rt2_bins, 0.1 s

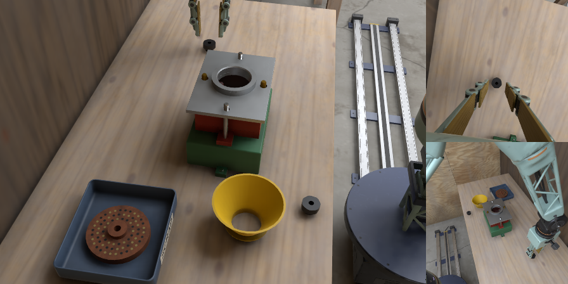R 759 -60 897, -1 1 -100, -99 -10 1, 52. Camera 543 1009 1555, 13 -69 -72, -98 -19 1

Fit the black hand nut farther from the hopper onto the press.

0 128 128 128 128 128 128 180
